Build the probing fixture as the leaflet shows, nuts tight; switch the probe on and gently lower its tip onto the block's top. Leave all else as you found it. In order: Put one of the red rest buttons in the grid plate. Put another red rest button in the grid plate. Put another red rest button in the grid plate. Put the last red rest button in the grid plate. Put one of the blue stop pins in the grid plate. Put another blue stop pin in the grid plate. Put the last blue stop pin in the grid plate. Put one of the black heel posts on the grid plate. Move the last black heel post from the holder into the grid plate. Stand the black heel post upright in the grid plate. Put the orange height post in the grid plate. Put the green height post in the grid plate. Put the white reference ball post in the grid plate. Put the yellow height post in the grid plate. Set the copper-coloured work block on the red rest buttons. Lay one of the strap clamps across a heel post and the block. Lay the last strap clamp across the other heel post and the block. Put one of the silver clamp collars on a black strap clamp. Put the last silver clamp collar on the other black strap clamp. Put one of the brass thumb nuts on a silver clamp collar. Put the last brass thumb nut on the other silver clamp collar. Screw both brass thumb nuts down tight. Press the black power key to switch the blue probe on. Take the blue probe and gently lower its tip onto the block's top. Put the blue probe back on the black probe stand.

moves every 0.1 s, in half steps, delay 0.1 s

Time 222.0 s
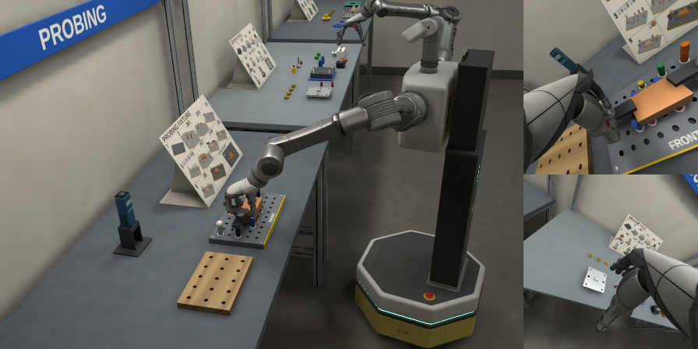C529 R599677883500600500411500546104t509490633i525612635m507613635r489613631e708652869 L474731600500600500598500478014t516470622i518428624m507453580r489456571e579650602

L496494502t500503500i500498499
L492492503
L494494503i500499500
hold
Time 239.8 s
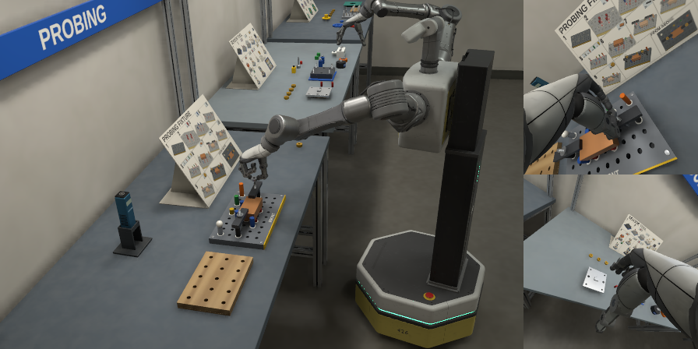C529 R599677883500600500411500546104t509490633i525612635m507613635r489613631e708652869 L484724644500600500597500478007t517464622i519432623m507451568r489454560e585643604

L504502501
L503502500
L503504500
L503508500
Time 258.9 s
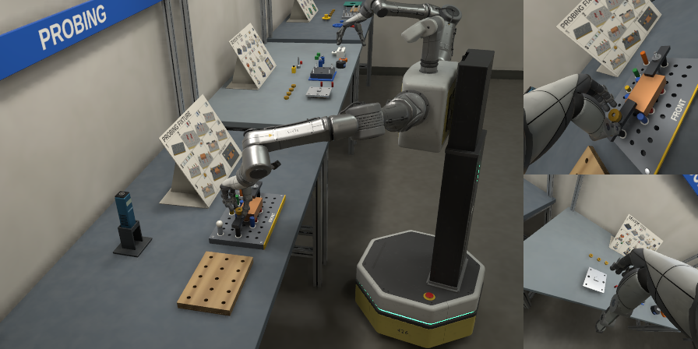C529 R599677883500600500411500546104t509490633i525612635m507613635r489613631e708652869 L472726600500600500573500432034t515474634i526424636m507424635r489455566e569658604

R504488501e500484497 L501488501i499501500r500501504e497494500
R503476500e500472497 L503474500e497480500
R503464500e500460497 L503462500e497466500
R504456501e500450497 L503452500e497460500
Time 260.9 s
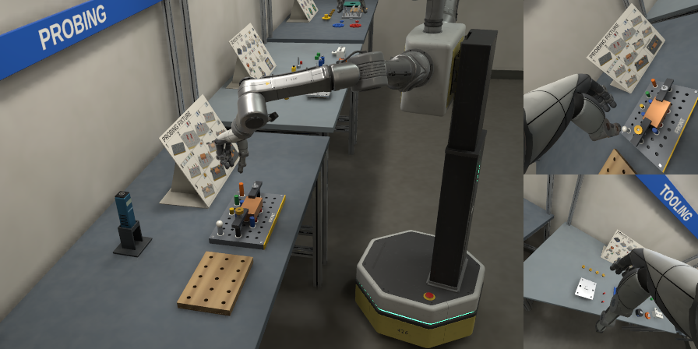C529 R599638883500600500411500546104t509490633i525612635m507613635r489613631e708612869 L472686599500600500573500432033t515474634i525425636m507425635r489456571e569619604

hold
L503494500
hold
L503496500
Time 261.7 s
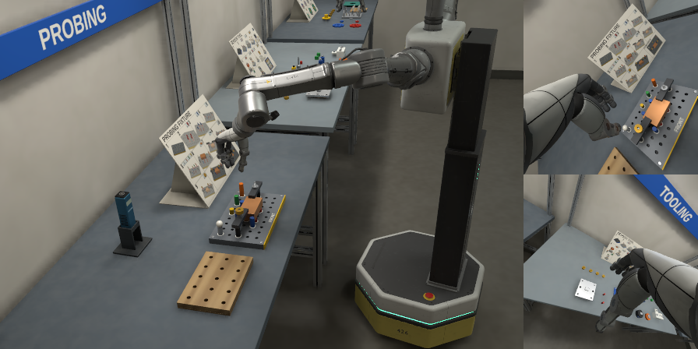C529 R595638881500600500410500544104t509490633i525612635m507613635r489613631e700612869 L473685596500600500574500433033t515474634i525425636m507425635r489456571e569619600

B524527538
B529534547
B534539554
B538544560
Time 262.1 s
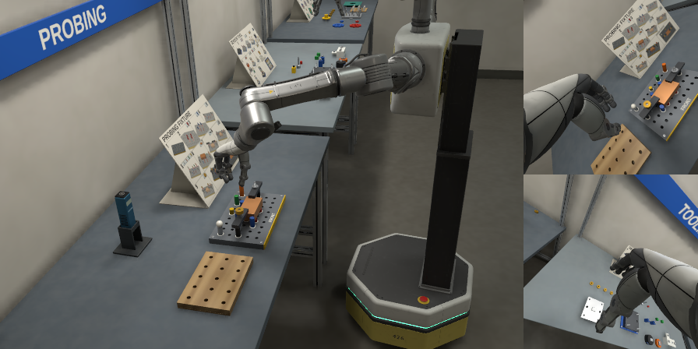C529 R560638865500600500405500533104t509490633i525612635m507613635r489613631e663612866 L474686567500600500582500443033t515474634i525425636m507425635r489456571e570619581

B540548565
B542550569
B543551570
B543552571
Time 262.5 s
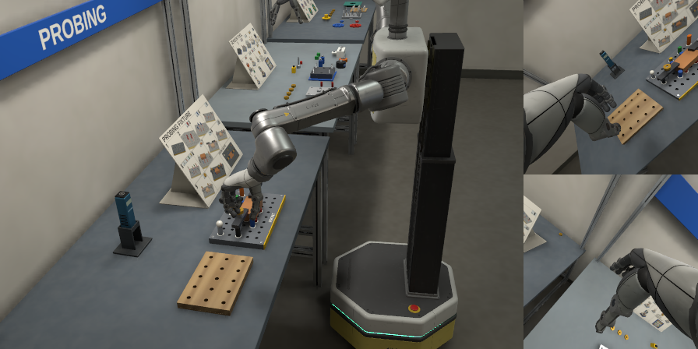C529 R508638830500600500401500513104t509490633i525612635m507613635r489613631e608612851 L485686520500600500592500461033t515474634i525425636m507425635r489456571e576619553

B542551569
B541549568
B538545562
B535541557
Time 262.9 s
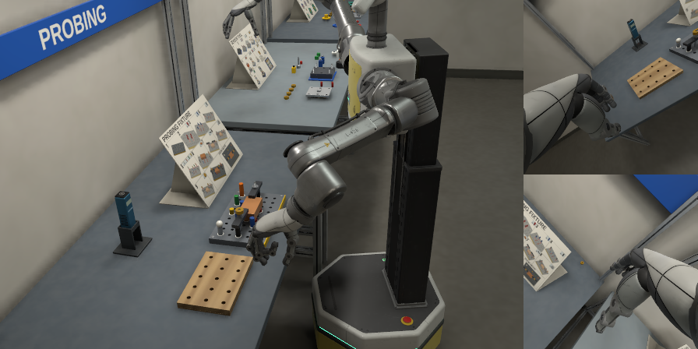C529 R464638783501600500400501492104t509490633i525612635m507613635r489613631e558613826 L506686475500600500598500481033t515474634i525425636m507425635r489456571e588619528

B531536550
B526530542
B521523532
B515516523
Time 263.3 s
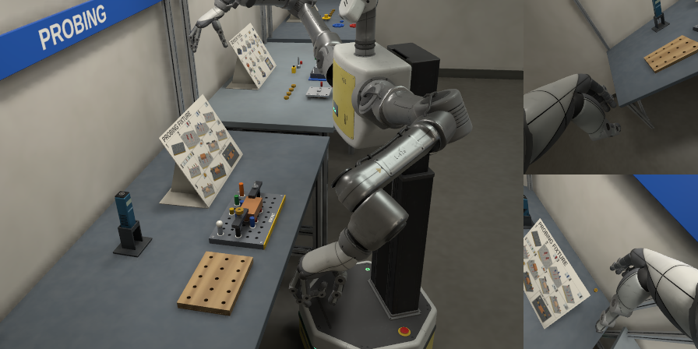C529 R440638746501600500402501478104t509490633i525612635m507613635r489613631e530613805 L525687447500600500600500495033t515474634i525425636m507425635r489456571e598618513

B508509513
hold
hold
hold
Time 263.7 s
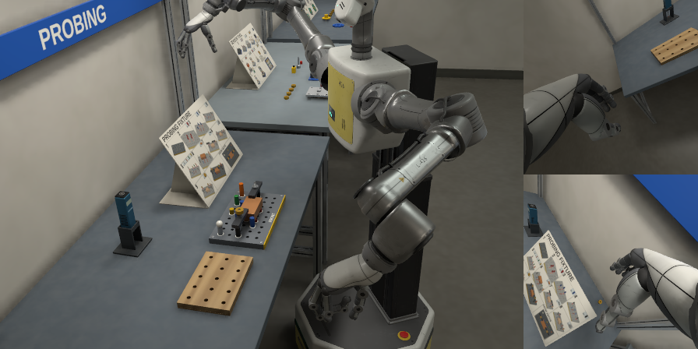C529 R436638737500600500403500475104t509490633i525612635m507613635r489613631e525614800 L531686442500600500600500498033t515474634i525425636m507425635r489456571e601618511

hold
hold
hold
hold
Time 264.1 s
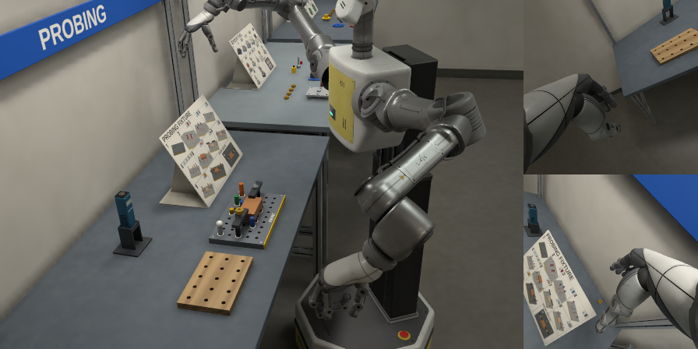C529 R436638737500600500403500475104t509490633i525612635m507613635r489613631e525612800 L530686442500600500600500498033t515474634i525425636m507425635r489456571e600619510

hold
hold
hold
hold
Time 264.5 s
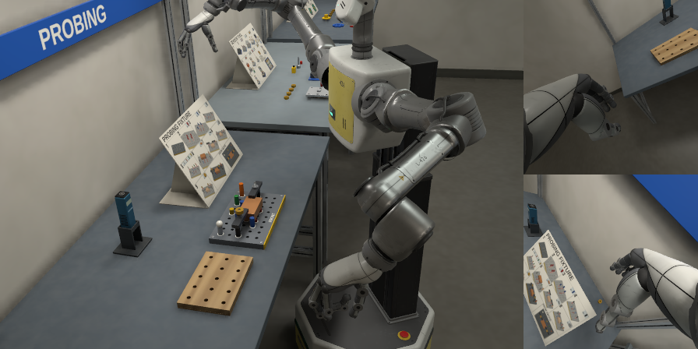C529 R436638738500600500403500475104t509490633i525612635m507613635r489613631e525612800 L531686442500600500600500498033t515474634i525425636m507425635r489456571e600619510

Rr500493501
Rr499465497
Ri501500500r500435471
Rr500442448
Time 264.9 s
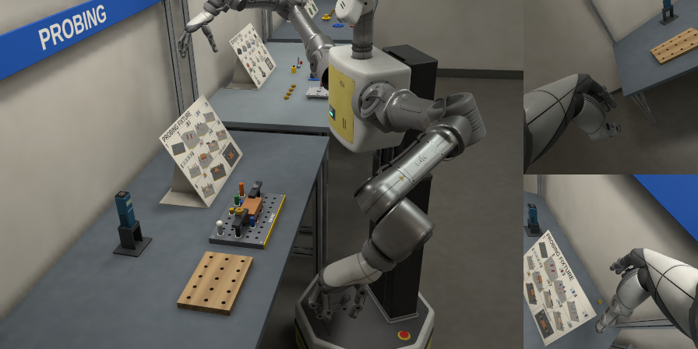C529 R436638738500600500403500475104t509490633i525612635m507613635r488590631e525612800 L531686442500600500600500498033t515474634i525425636m507425635r489456571e600619510

Rr503469446
Rr501493467
hold
Rr500500497
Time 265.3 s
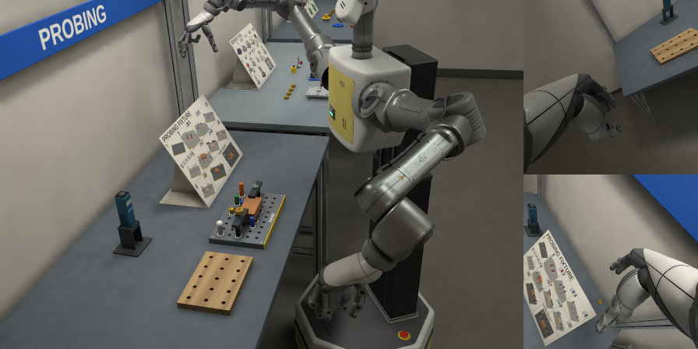C529 R436638738500600500403500475104t509490633i526612635m507613635r489543573e525612800 L531686442500600500600500498033t515474634i525425636m507425635r489456571e600619510

R501502511t501505501i500496501m500497500r500500499
R494508527i500495501m500495500
R485516549500498500500t501506500i500492500m500492500
R475528566501494501500t501504500i500496500m500495500
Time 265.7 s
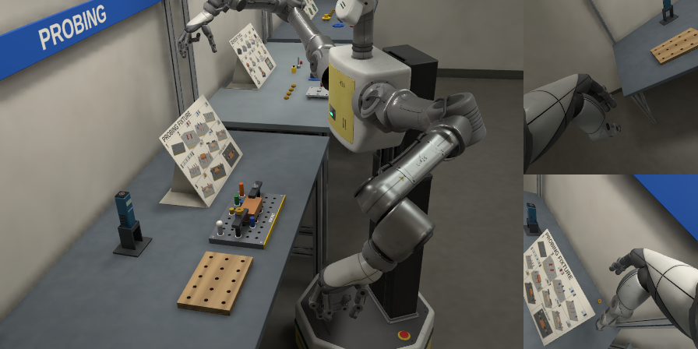C529 R434639741500600500403500474097t509495634i526608636m506609635r489543571e523621803 L531686442500600500600500498033t515474634i525425636m507425635r489456571e600619510

R465544574501488501500t501506500i500496499m500494500
R460560571503482503500t501508500i500494500m500493500
R458570564506480503500t502510500i500491500m500490500
R457578553506478503500t502511500i500490500m500489500
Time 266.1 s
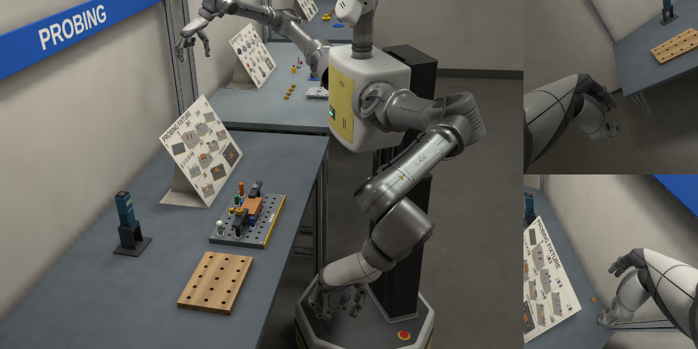C529 R426650756499600501407499464081t511503634i526600635m506600635r489543571e520636805 L530686442500600500600500498033t515474634i525425636m507425635r489456571e600619510

R455582543504474504500t502511500i500489500m500489500
R455588535506472505500t502511500i500489500m500489500
R456592528506472505500t502510500i500489500m500489500
R457594521506474505500t502509500i500490500m500489500
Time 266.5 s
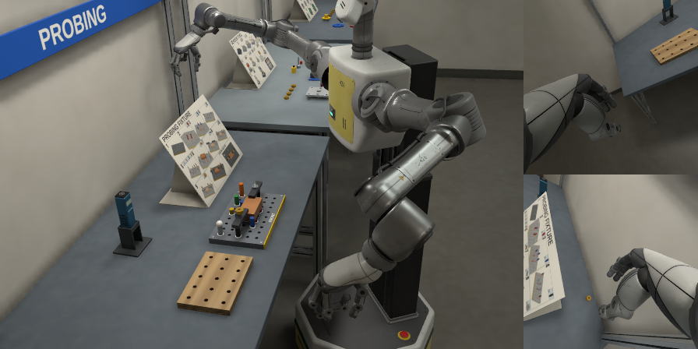C529 R416669765496600504416499446054t513516634i526586636m506587635r489543571e516648804 L531686442500600500600500498033t515474634i525425636m507425635r489456571e600619510

R458596516504474504500t500507499i500496499m500496499r500500499
R460594512503474506500t500498500i500499500m501500500r500501500
R461596508505474507500t500499500i500498500m500499500r500501500
R465598503506476505500i500500501m500500501r500500501
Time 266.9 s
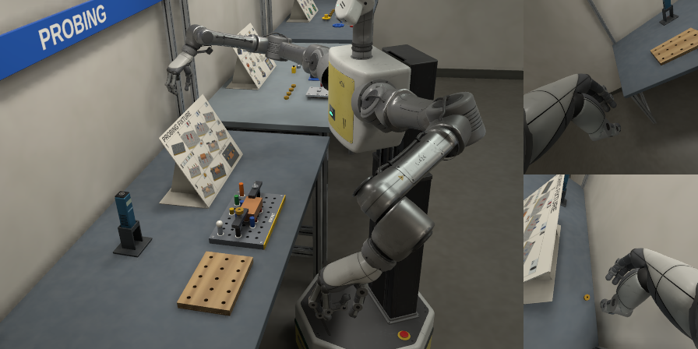C529 R406690768493600506428499430043t514521634i526580635m507581635r489544571e509661800 L530686442500600500600500498033t515474634i525425636m507425635r489456571e600619510

R465598500504478504500t501517497i499492499m500492498r500500498
R466598496504478504500t500500501i500499500m500499500r500499500
R470600494504480504500t500499501i500499500
R471600493502484504500t499494501m500502501r500500501
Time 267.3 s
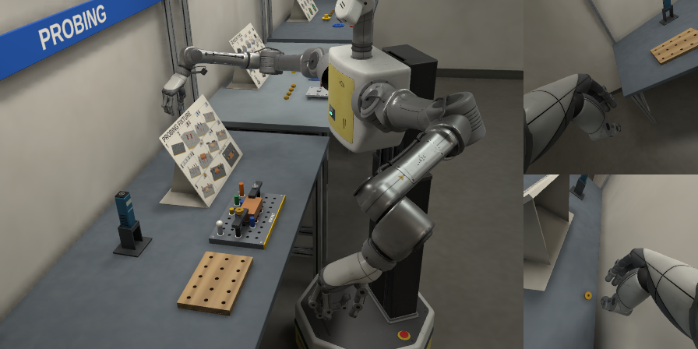C529 R398713768489599507442500419032t515527633i525576635m507576635r489543571e501674793 L530686442500600500600500498033t515474634i525425636m507425635r489456571e600619510

R476596491502486504500t500499500i500501500
R480588490503490503500
R484576491503494503500
R490556493
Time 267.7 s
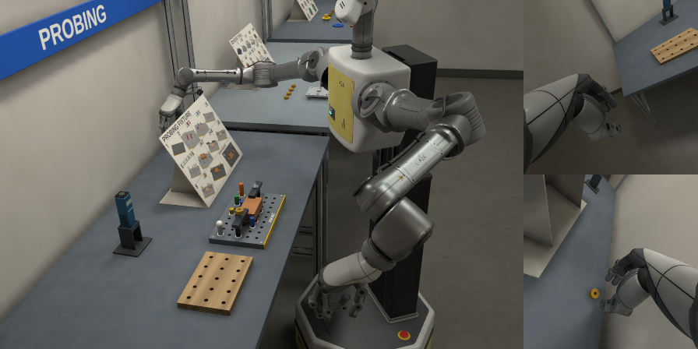C529 R392734766487599507450500414037t514524634i525577635m507578635r489544571e495683784 L530686442500600500600500498033t515474634i525425636m507425635r489456571e600619511

R497534494
R501514499
hold
R501498501
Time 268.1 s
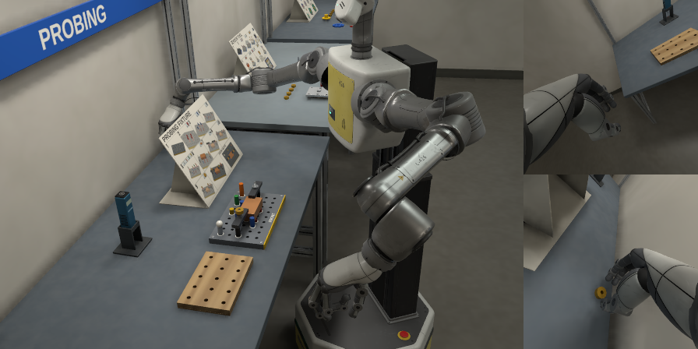C529 R391740765486599508450500413037t514524634i525577635m507578635r489544571e495686783 L531686442500600500600500498033t515474634i525425636m507425635r489456571e600619511

hold
hold
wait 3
R503496503
hold
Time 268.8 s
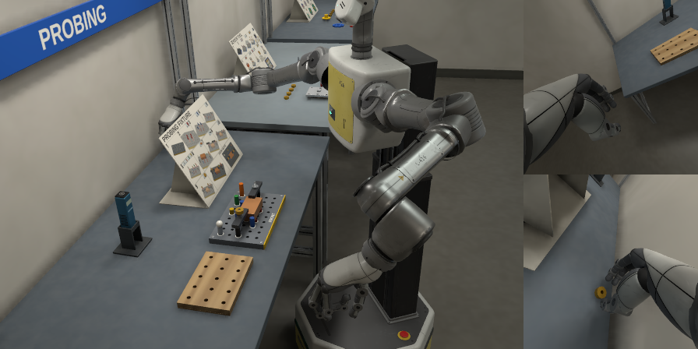C529 R391740765486599508450500413037t514524634i525577635m507578635r489544571e495686783 L531686442500600500600500498033t515474634i525425636m507425635r489456571e600619510

hold
hold
R499504501498494496500
R494510503495490493500
R493516502495490493500
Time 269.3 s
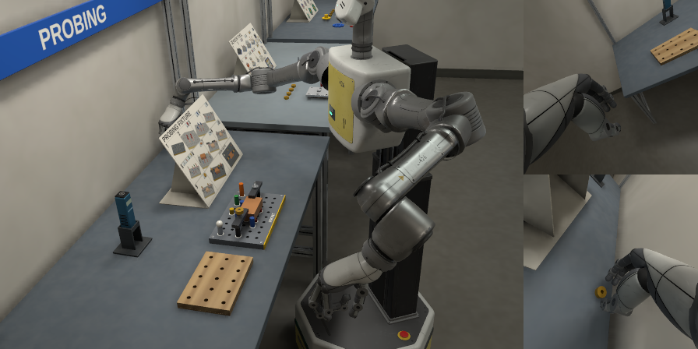C529 R391741765488599506453500412037t514524634i525577635m507578635r489544571e491685780 L531686442500600500600500498033t515474634i525425636m507425635r489456571e600619510

R497522500498494496500
R501524501
R503520503500498500500
R503514503
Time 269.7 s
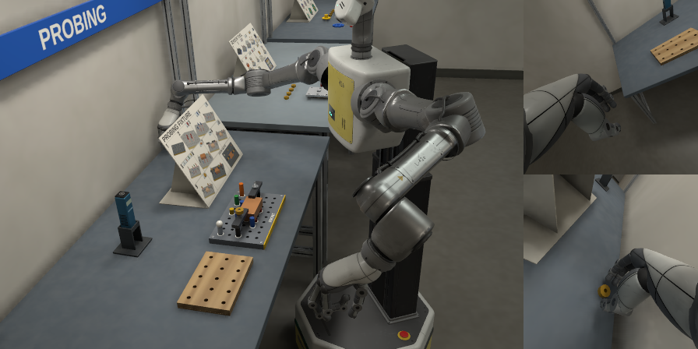C529 R390746765490599504456500410037t514524634i525577635m507578635r489544571e488686777 L530686442500600500600500498033t515474634i525425636m507425635r489456571e600619511

R501508501
R501504501
hold
Rt500502500i500498500m500498500
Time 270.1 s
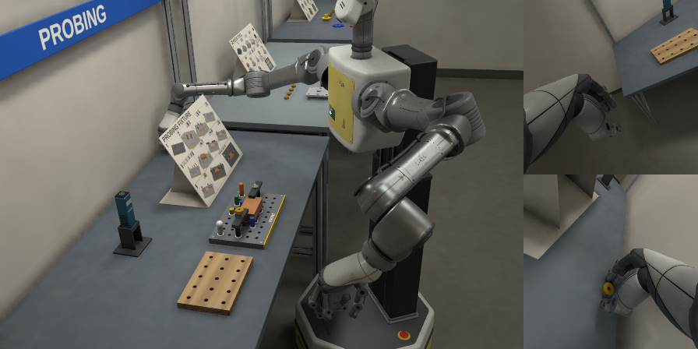C529 R390747765490599504457500410037t514524634i525577635m507578635r489544571e488686776 L530686442500600500600500498033t515474634i525425636m507425635r489456571e600619511

Rt501505500i500495500m500495500
Rt501508500i500492500m500492500
Rt502509500i500495500m500495500
Rt501504500i500495500m500495500
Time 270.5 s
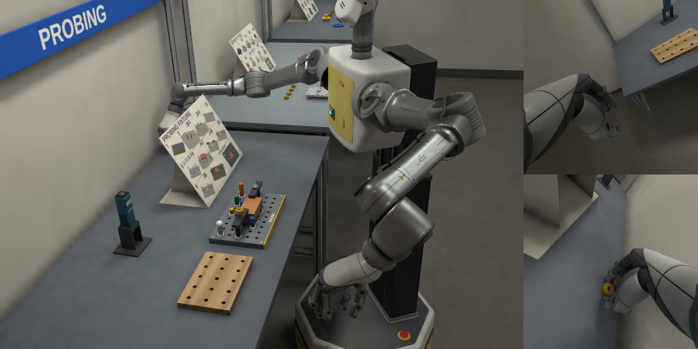C529 R390747765490599504457500410023t515531634i525571636m507571635r489544571e488686776 L531686442500600500600500498033t515474634i525425636m507425635r489456571e600619511

Rt500503500i500495500m500496500
Rt500502499i500497499m500498499
Rt501509497i499496498m500497498r500500497
Rt501514496i499494498m500496498
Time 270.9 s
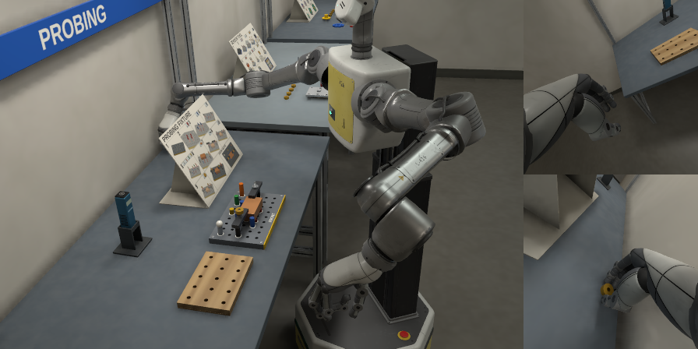C529 R390747765490599504457500410021t515532634i526569635m507568635r489544571e488686776 L531686442500600500600500498033t515474634i525425636m507425635r489456571e600619511

Rt501513496r500500497
Rt501512497i499493498m500495498r500500497
Rt501512497i499492498m500494498r500500497
Rt501511497r500500497
